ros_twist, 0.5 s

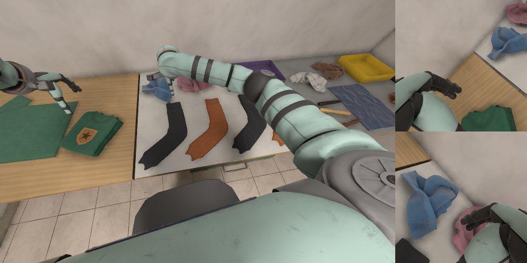R 615 -39 969, 0 -1 -100, 100 -8 0, 81, tips 13 -9 104, 18 88 105, 3 88 105. L 480 271 1089, 0 0 -100, -100 5 0, 81, tips 13 9 104, 18 -88 105, 3 -88 105. Base. Head -15 55. Camera 105 -17 1397, 48 -15 -86, -26 -97 2

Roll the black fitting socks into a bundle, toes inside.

right_twist: {linear: {x: 0.000, y: 0.000, z: -0.035}, angular: {x: 0.00, y: 0.00, z: 0.00}}
right_gripper: {position: 0.043}
right_thumb: {thumb_x: 0.000, thumb_y: 0.037, thumb_z: 0.000}
right_index: {index_x: 0.000, index_y: -0.033, index_z: 0.000}
right_middle: {middle_x: 0.000, middle_y: -0.031, middle_z: 0.000}
left_twist: {linear: {x: -0.076, y: -0.087, z: -0.080}, angular: {x: 0.00, y: 0.00, z: -0.56}}
left_gripper: {position: 0.043}
left_thumb: {thumb_x: 0.000, thumb_y: -0.037, thumb_z: 0.000}
left_index: {index_x: 0.000, index_y: 0.033, index_z: 0.000}
left_middle: {middle_x: 0.000, middle_y: 0.031, middle_z: 0.000}
cmd_vel: {linear: {x: 0.000, y: 0.000}, angular: {z: 0.000}}
head: {pan: 0.00, tilt: 0.00}
